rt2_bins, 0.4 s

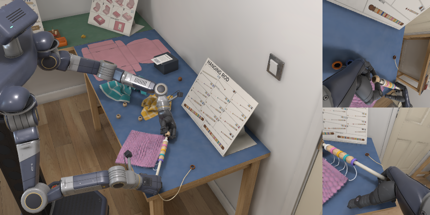R 549 -242 779, 11 43 -90, 99 -10 7, 36, tips 60 -13 115, 21 42 62, 5 33 87, -10 37 59, -15 24 69. L 613 -13 846, -24 -97 -7, -48 6 88, 9, tips 18 -29 107, 18 -63 108, 6 -44 65, -10 -42 57, -22 -41 52. Base. Camera 570 -1165 1953, 1 78 -63, 100 -4 -2

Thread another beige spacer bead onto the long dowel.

0 136 126 133 128 128 128 160 128 128 128 128 128 128 128 128 128 128 128 128 128 128 128 135 127 132 117 132 107 255 128 128 128 128 128 128 128 128 128 128 128 128 128 128 128 128 128 128
